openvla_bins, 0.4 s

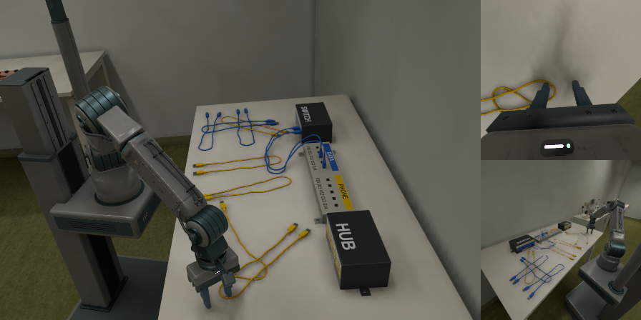R -54 325 985, 7 84 54, -84 34 -42, 46. Base. Camera 816, -8 -84 -54

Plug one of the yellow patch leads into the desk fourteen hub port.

125 96 108 128 128 128 107 128 128 128
